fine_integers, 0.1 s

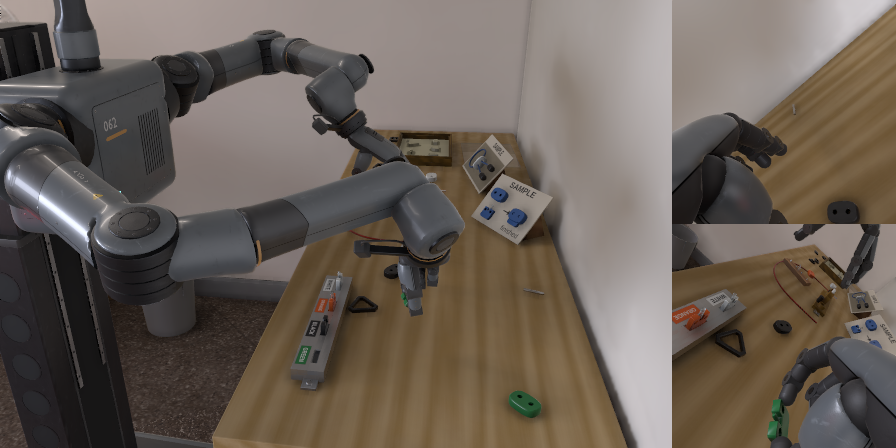R 614 -67 95, 2 5 -100, -14 99 5, 15, tips 17 24 108, 26 67 110, 6 44 66, -13 42 59. L 520 198 168, 0 0 -100, -100 0 0, 96, tips 17 13 122, 29 -106 123, 6 -107 125, -18 -107 121. Base. Camera 683 -889 592, -21 89 -40, 98 22 -2
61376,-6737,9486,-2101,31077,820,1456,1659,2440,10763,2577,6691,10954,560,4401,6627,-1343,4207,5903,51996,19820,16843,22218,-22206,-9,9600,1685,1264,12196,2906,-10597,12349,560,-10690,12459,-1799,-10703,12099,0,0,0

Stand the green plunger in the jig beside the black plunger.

59001,-7851,9584,-1648,32626,85,0,1710,2687,10681,2534,6297,10797,560,4399,6652,-1331,4217,5882,51989,19817,16845,22220,-22209,-8,9600,1684,1264,12196,2906,-10597,12349,560,-10690,12459,-1799,-10703,12099,3,0,5
